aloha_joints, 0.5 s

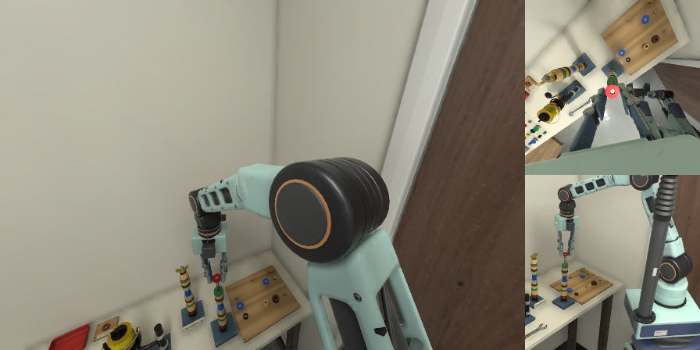R joints -38 27 15 92 -8 61 36, 369 392 287, 1 0 -100, 32 -95 0, 30. Torso joints 394. Base. Camera 10 156 800, 90 21 -38, 22 -97 0
[-0.665, 0.479, 0.261, 1.607, -0.140, 1.066, 0.635, 0.21, 0.394, 0.000, 0.000, 0.000]

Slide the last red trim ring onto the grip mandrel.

[-0.666, 0.487, 0.259, 1.617, -0.143, 1.049, 0.638, 0.18, 0.394, 0.000, 0.000, 0.000]
